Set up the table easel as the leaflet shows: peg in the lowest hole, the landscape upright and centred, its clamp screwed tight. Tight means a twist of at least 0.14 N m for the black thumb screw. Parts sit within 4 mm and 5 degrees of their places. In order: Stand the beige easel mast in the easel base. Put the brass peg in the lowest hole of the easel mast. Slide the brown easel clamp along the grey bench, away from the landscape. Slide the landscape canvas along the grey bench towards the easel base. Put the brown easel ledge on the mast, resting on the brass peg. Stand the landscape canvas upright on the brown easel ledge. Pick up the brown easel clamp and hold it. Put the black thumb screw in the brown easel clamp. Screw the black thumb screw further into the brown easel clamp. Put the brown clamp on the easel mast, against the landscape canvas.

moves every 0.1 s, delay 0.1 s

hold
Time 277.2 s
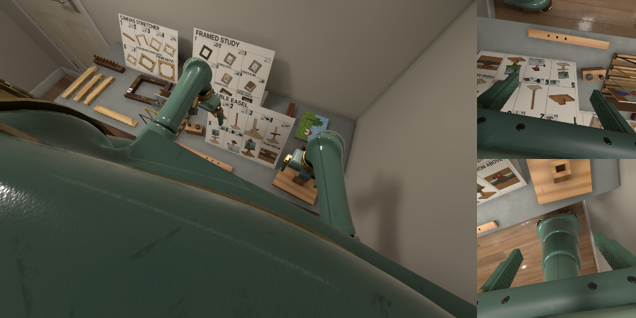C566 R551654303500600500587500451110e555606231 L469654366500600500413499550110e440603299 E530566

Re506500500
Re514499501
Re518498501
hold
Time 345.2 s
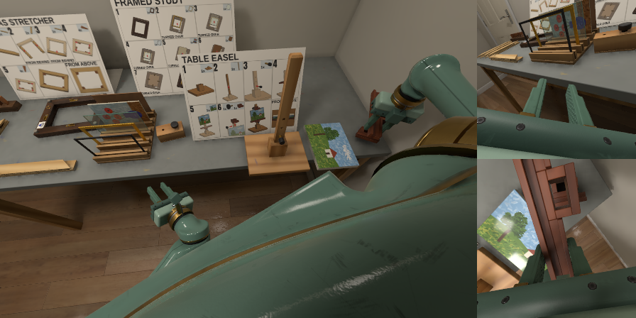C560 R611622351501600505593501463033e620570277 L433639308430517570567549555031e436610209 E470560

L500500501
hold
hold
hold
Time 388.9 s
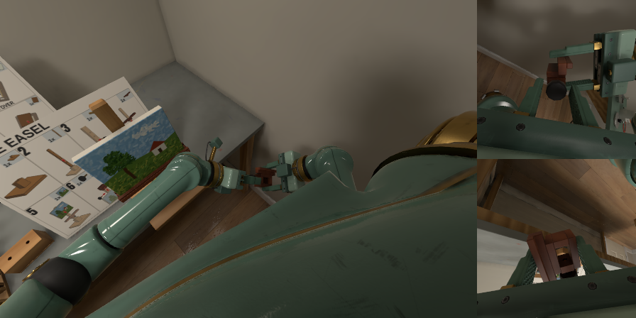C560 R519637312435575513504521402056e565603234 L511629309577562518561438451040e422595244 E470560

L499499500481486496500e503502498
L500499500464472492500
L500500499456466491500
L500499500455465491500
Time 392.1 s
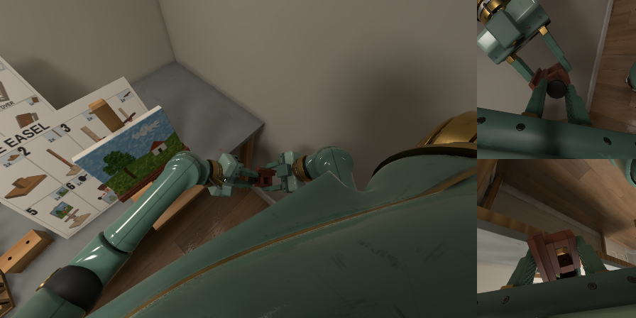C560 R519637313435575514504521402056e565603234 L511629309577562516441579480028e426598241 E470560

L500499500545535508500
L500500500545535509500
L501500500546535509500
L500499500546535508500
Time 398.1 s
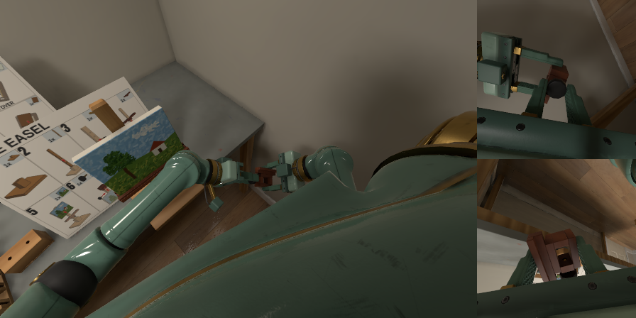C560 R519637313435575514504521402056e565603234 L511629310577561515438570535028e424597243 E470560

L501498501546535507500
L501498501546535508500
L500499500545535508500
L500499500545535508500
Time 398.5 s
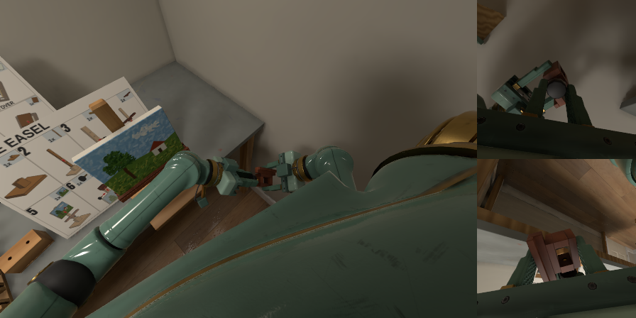C560 R519637313435575514503521402056e565603234 L511629310577561516469515594028e423596243 E470560

L501499500545535508500
L501499500545536508500
L501499500546536509500
L500499500546535509500
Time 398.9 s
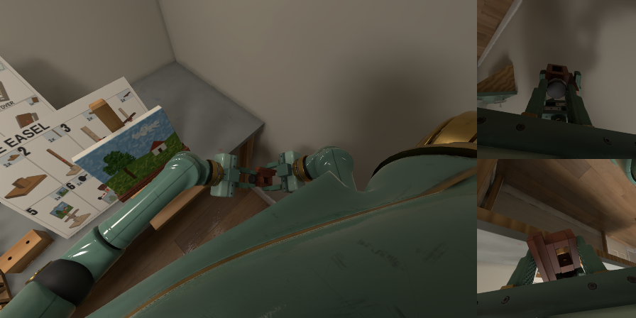C560 R519637313435574514503521402056e565603234 L511629310578561516523449583028e422596243 E470560

L500499500545535509500
L500499501545535509500e502500501
L501499501545535509500
L501500501546535509500
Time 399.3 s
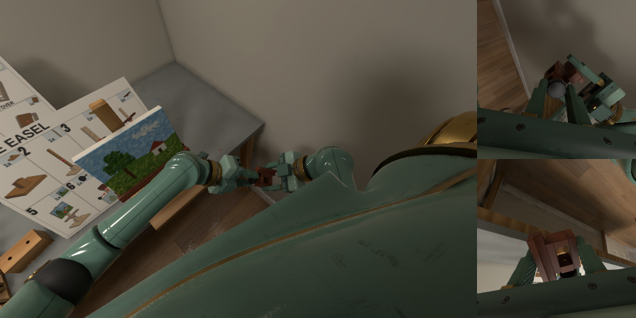C560 R519637313434574514503521402056e565603234 L511629309578561516560420510028e423596244 E470560

L500499501543532508500
L500499501526520505500
L500499501509507502500
hold
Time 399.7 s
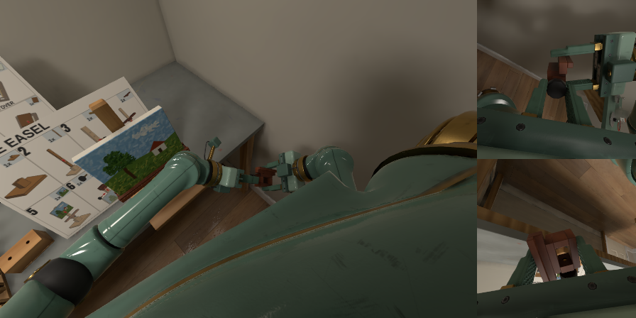C560 R519637313434574514503521402056e565603234 L511629309578561515559437450028e422596244 E470560

hold
L501499501500499500514
L501499501500499500512
hold
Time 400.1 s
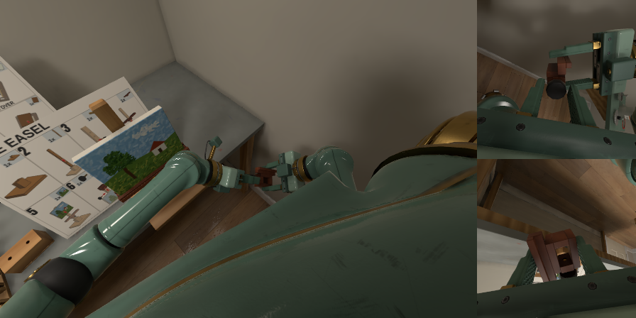C560 R519637312435574513504521402056e565603234 L511629310578561516559437449042e422596244 E470560

hold
L499500499489492498500
L499500499471478494500
L500500500459468492500
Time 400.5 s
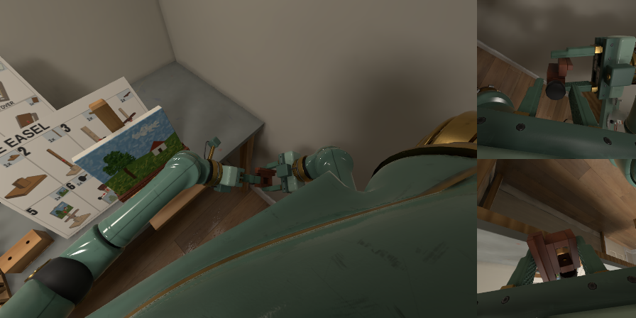C560 R519637312435575513504521402056e565603234 L511629310578561516563427474040e422596244 E470560

L500500500455466491500
L500500500454466491500
L500500500454465492500
L500499500454465492500e502502498
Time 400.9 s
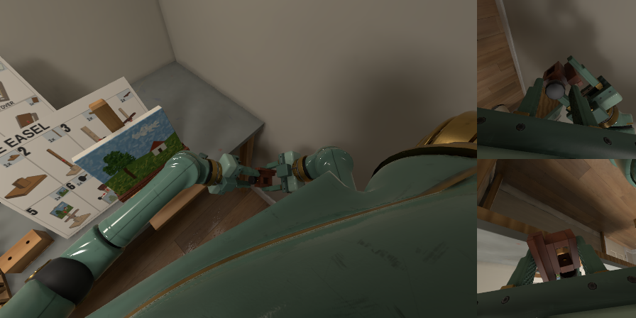C560 R519637312435575513504521402056e565603234 L511629310578561516538435566040e423596244 E470560

L500499499455466491500
L500500499455466491500
L500500500454465492500
L500500500454465492500
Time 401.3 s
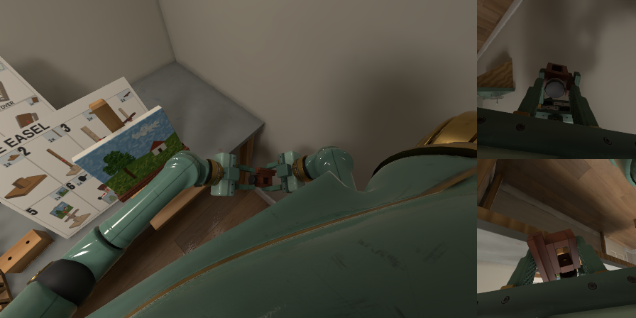C560 R519637312435575513504521402056e565603234 L511629310578561515492486599040e423596243 E470560

L501500499455466491500
L500500499455466491500
L500499500454465491500
L500499500454465491500e503502498
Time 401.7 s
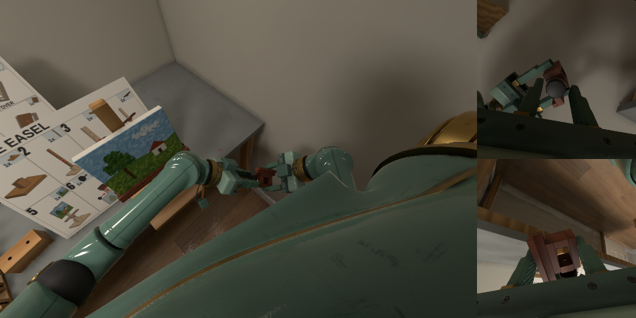C560 R519637312435575513504521402056e565603234 L511629310578560516447552567040e423596243 E470560

L500500499454466491500
L500500500454466492500
L500499500455466492500
L500499500455465491500
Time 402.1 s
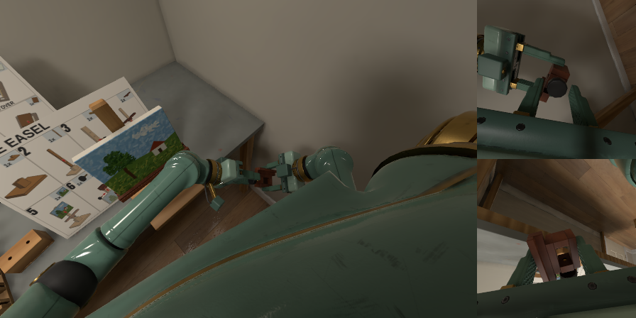C560 R519638312435575513504521402056e565603234 L511629310578560516444579475040e424597243 E470560

L500500499454465491500e503503497
L501500499454466491500
L501500500455466492500
L500499500465473494460
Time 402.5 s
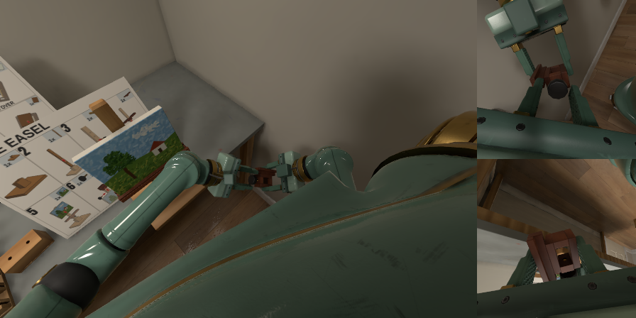C560 R519637312435575513504521402056e565603234 L511629310578561515484543411040e425598242 E470560

L500499500484487497500
hold
hold
L500500501511508502500
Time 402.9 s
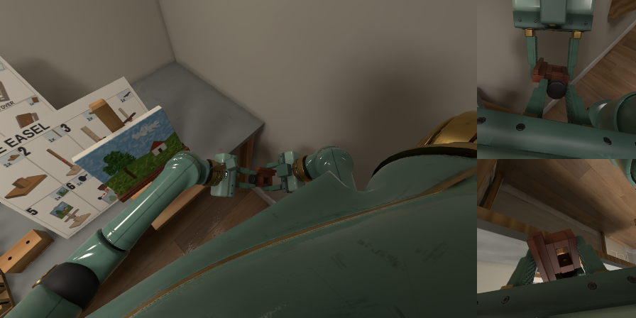C560 R519637313435574514504521402056e565603234 L511629309578561515489538408028e425598242 E470560

L500500501529522505500
L500499501542532507500
L500499501547535508500
L500499501547535508500
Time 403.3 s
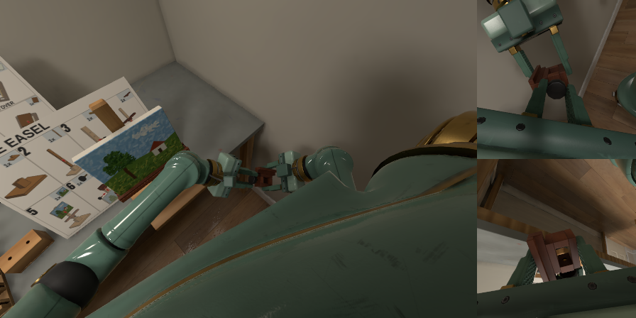C560 R519637313435575514504521402056e565603234 L511629309578561515449576460028e424597243 E470560

L500499501547535508500
L500499501547535508500
L500499501547535508500
L500498501547535508500
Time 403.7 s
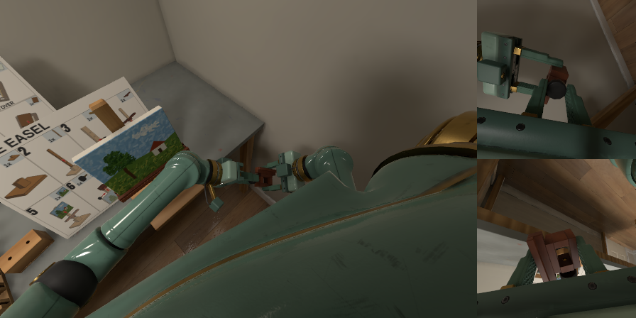C560 R519637313435575514503521402056e565603234 L511630309578561515439566545028e424597243 E470560

L501498501547535508500
L501498501547536508500
L501498500547536508500
L501499500546536507500
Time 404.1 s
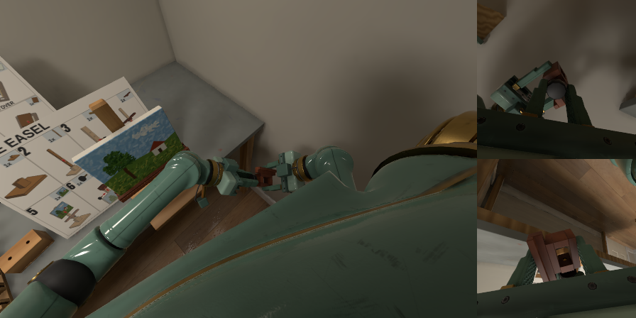C560 R519637313435575514503521402056e565603234 L511629310577561516468515594028e423596243 E470560

L501499500546536508500
L501499500546536508500
L501499500546536508500
L501499500546536509500
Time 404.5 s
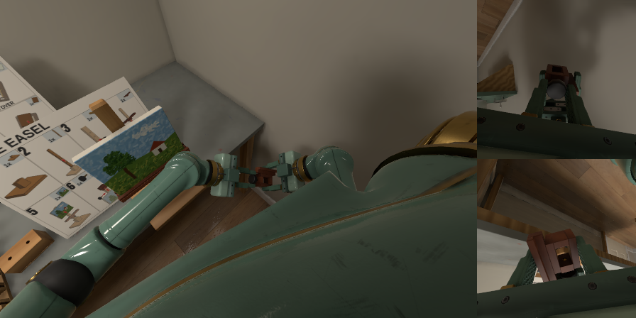C560 R519637313434574514503521402056e565603234 L511629310578560516529442576028e423596243 E470560

L501499500546535509500
L501499500546535509500
L500499500546535509500
L500500500545535509500
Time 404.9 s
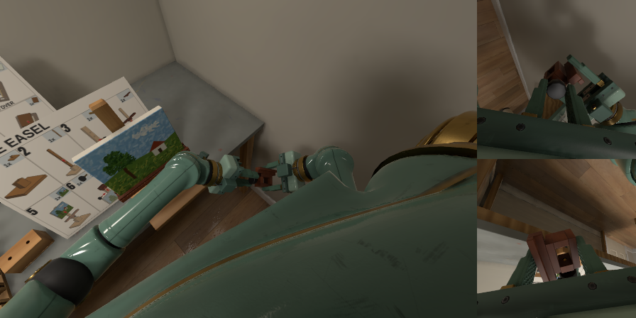C560 R519637313434574514504521402056e565603234 L511629310578560515561421499028e422596244 E470560

L500500500545534508500
L500500500535526506500
L500499500517513503500
hold
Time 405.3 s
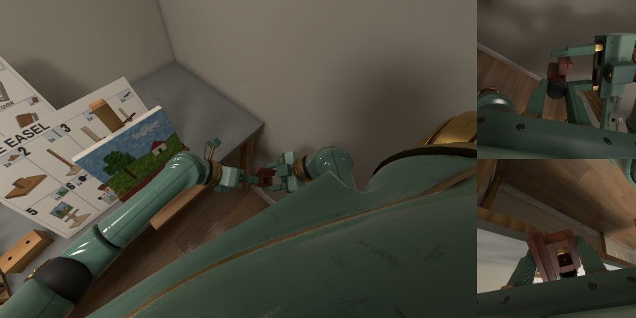C560 R519637313435574514504521402056e565603234 L511629310578561515559436450028e422595244 E470560

hold
L501500500500500500515
L501500500500500500512
hold
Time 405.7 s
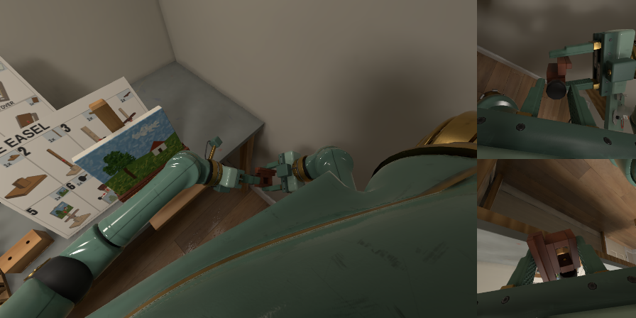C560 R519638312435575513504521402056e565603234 L511629310578561515559437450040e422595245 E470560

hold
L500499500497497499500
L500499500482486496500
L499500499465474493500
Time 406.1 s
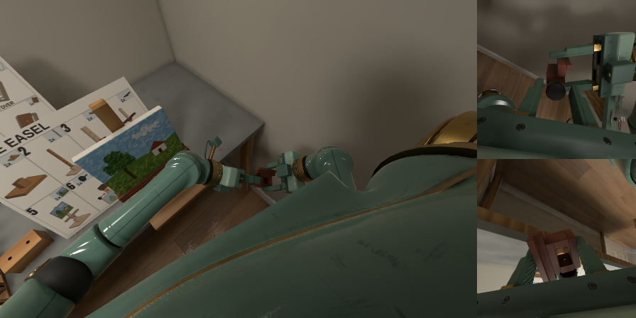C560 R519637312435575513504521402056e565603234 L511629310579560515562426472040e422595244 E470560

L499501499457468492500e502503498
L500500500456467492500
L500499500456467492500
L500499500456467492500
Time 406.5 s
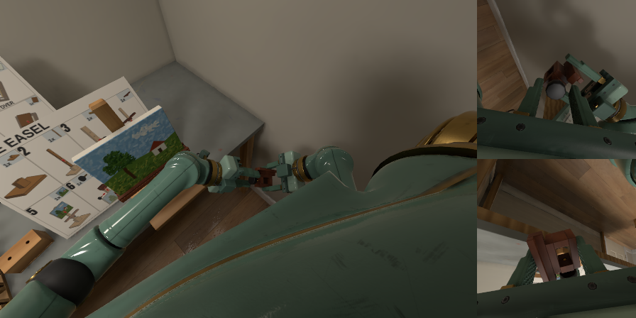C560 R519637312435575513504521402056e565603234 L511629310579560515544428554040e423596244 E470560

L500500500456467492500
L500500499456467491500
L500500499456467491500
L500500499456468492500
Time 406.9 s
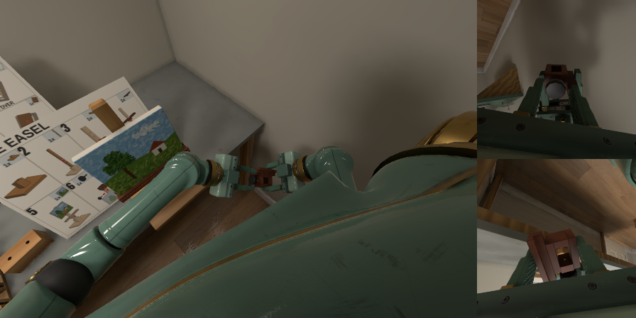C560 R519637312435575513504521402056e565603234 L511629309579559516503471596040e423596243 E470560

L500500500456468492500e502502498
L500500500456467492500
L501500499456467492500
L500499499456467492500
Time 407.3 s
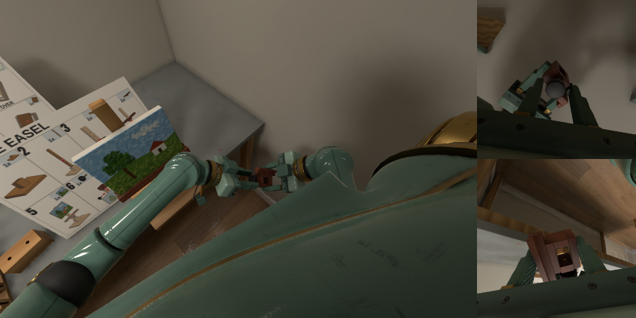C560 R519637312435575513504521402056e565603234 L511629309579560516451545575040e423597243 E470560

L500499500456467491500
L500500500456468491500
L500500500456468492500
L500499500456467492500
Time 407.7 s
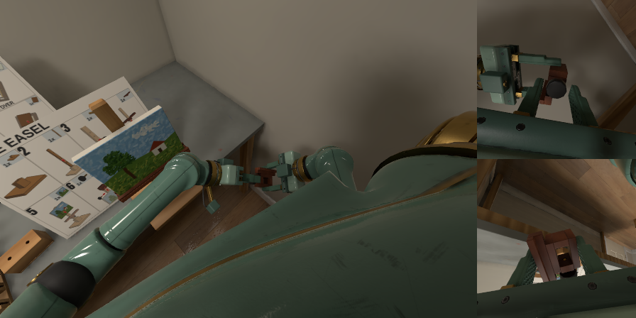C560 R519637312435575513504521402056e565603234 L511629309579560516439580501040e423597243 E470560

L500499500456467491500
L500500499456467491500e504502497
L500500500456468492500
L500500500459470492460
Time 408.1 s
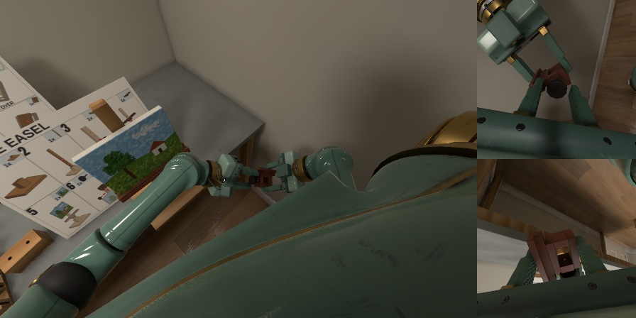C560 R519638313435575513504521402056e565603234 L511630310579560516464565433040e424597242 E470560

L500500500475481495500
hold
L501499500499499500500
L501499500503502501500
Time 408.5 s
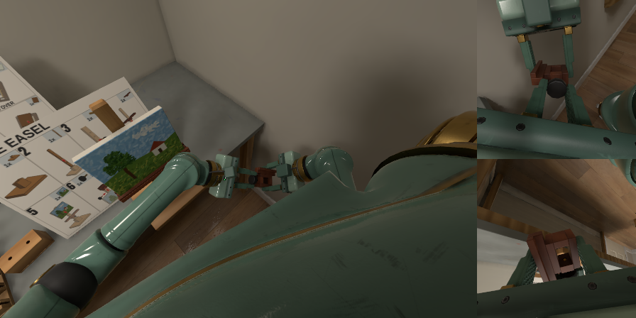C560 R519638313435574513504521402056e565603234 L511630309579560516480549415028e424597242 E470560

L501499500519514503500
L500499500536527506500
L500499500543532508500
L501499500544532508500
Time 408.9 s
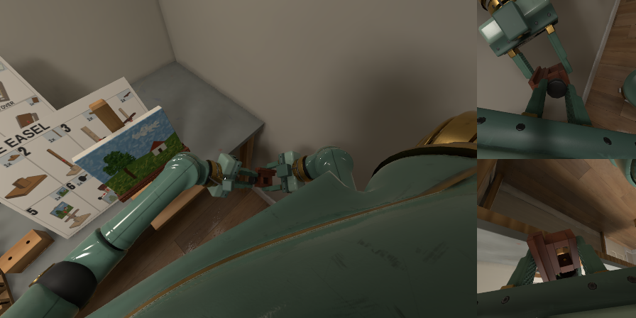C560 R519637313435575514504521402056e565603234 L511630309579560515451576456028e424597243 E470560

L501499500544532508500
L500499500544533508500
L500500500544533508500
L500500500544533507500
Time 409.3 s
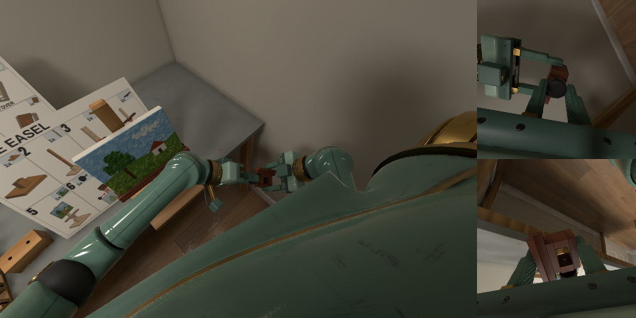C560 R519638313435575514504521402056e565603234 L511630310578560515439569538028e423596243 E470560

L500499499544533507500
L500499499544533508500
L500500500544533508500
L500500500544533508500
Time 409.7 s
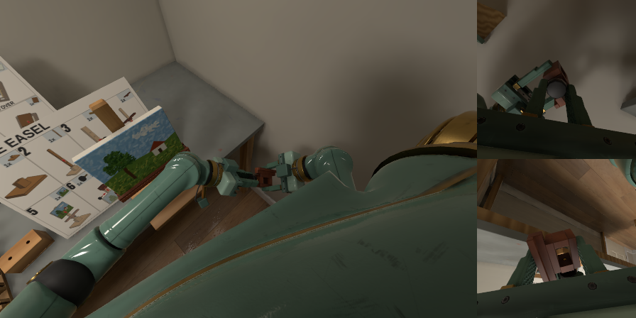C560 R519638313435575514504521402056e565603234 L511630310578560516469516594028e423596243 E470560

L500500500544533508500
L500499500544533508500
L500500500544533508500
L500500500544533508500
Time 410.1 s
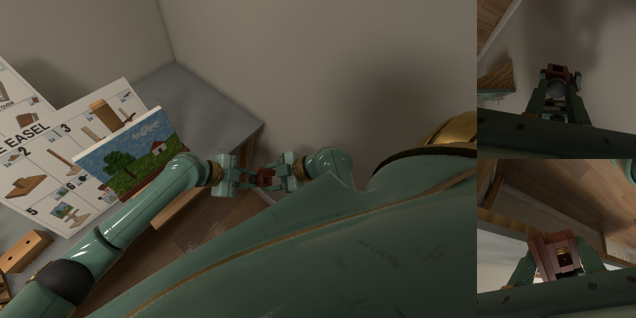C560 R519638313435575514503521402056e565603234 L511630309579560516526445579028e423596243 E470560

L500500500544533508500
L500500500544533509500
L500500501544533509500
L500500501545533508500
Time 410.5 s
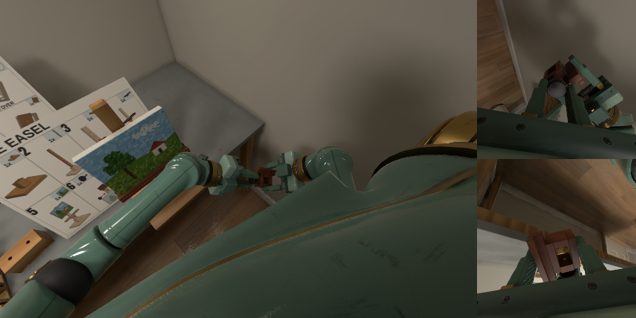C560 R519638313435574514503521402056e565603234 L511630309579560515557420518028e422596244 E470560

L500499501545532508500
L500499500541530507500
L501499501525519504500
L501499501509506501500
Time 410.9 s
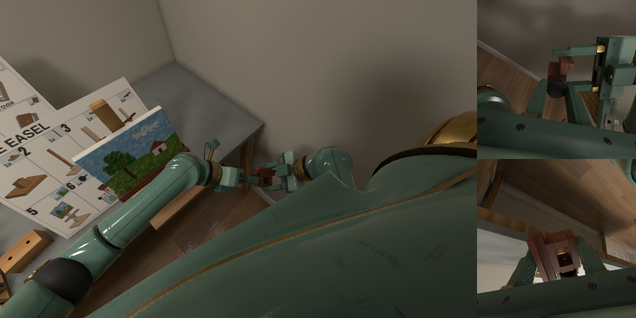C560 R519638313435575514503521402056e565603234 L511630309579560515559435452028e422596244 E470560

hold
hold
R499500499500499500519
hold
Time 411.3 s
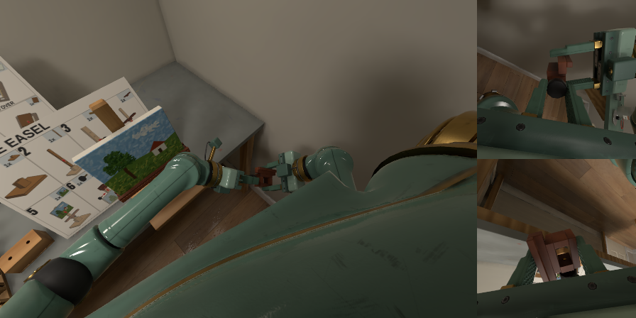C560 R519638313435575514504521402075e565603234 L511630310579560516558436450028e422596244 E470560

hold
hold
R502498499
R506493498
R512486497
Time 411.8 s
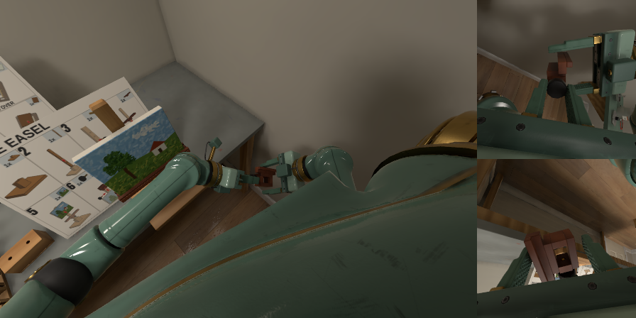C560 R520636312435575513504521402075e567603234 L511630310579559516558436450028e422596244 E470560

R521476496
R525471495 L497498498
R517481496e520494499 L484490488502499502500
R505493498 L469482477504498503500
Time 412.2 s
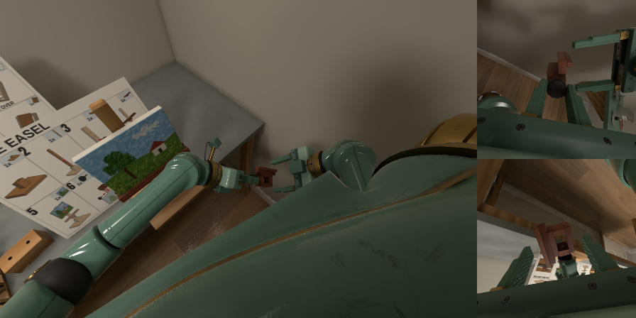C560 R528627311435575513504521402075e577600233 L510629309578560516559436450028e418596242 E470560

L463479470504498502500
L466480466503499502500
L474480462503499502500e470494465
L482478462e476494469
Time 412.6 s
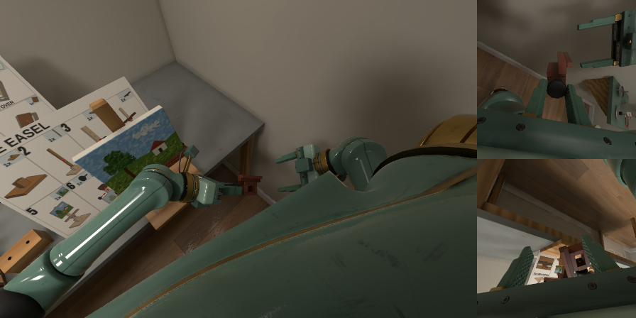C560 R528626310435575513504521402075e578600233 L494619293575562524564443448028e402593227 E470560

L501472473498502498500e488494493
R500500500 L519467488494504496500e502494519
L523471501494504497500
L518477507494501497500
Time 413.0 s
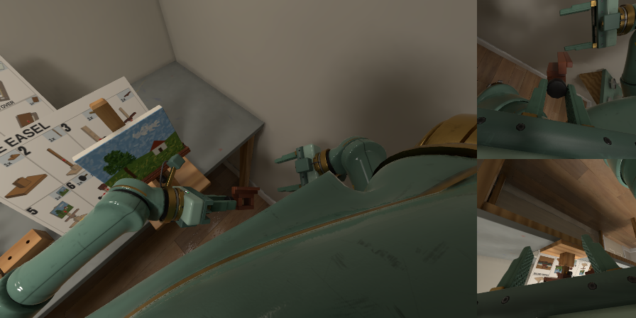C560 R528626310435575513504521402075e578600234 L497607286577560519560438449028e401590231 E470560

L509476505484489492500
L501471501473477488500
L498467501469473487500
L499466503468473486500e498497502
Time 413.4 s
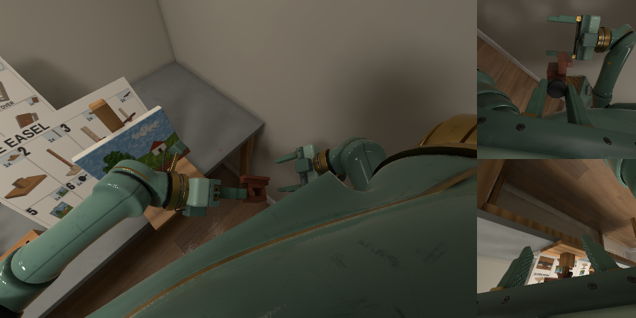C560 R528626310435575513504521402075e577600234 L500594288581554520557418492028e401588235 E470560

L499465507467473485500e499497505
L498465510467473485500e499494509
L496464513467474484500e499492511
L495463515467474484500e499490513
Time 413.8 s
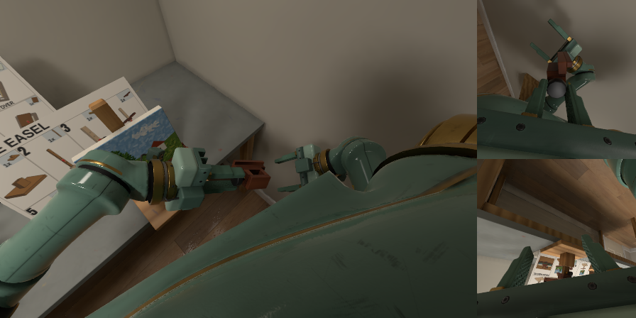C560 R528626310435575513504521402075e577600233 L499580291583548528532417546028e400585238 E470560

L494463516467474483500e499489515
L492463519468474482500e499488515
L489464521469474481500e498487514
L487465521469475480500e497485513
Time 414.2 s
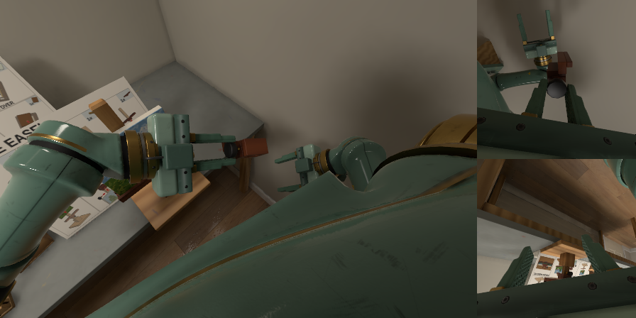C560 R528626310435575513504521402075e577600233 L495562300581541541480454587028e399579245 E470560

L484466522469476479500e497486510
L481468523470476477500
L476471522472476476500
L471474521473477475500
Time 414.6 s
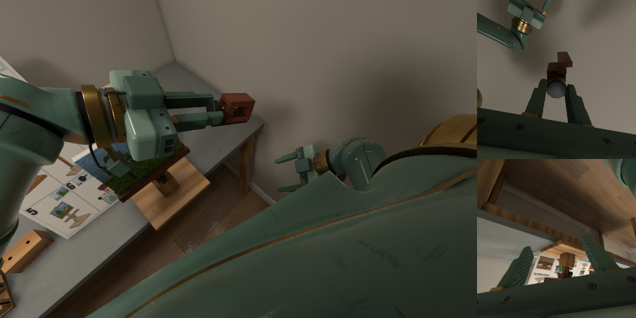C560 R528626310435575513504521402075e577600233 L488550309578536551445502583028e396574248 E470560

L465478519473479472500
L459483516475481471500e490505483
L454489512477483470500
L449495508479484470500
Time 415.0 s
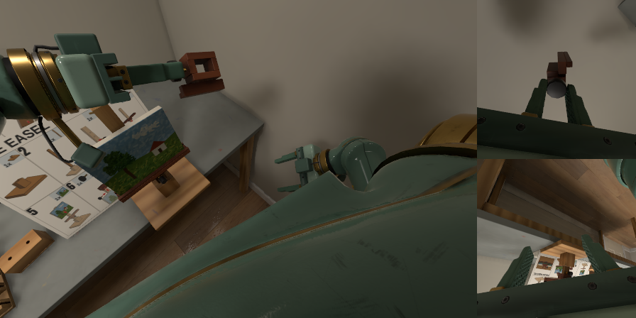C560 R528626310435575513504521402075e577600233 L469540317574524563438563548028e391574241 E470560

L447501503482487472500
L448507499486491475500e492514459
L449511495488493477500e496515459
L450514492490495478500
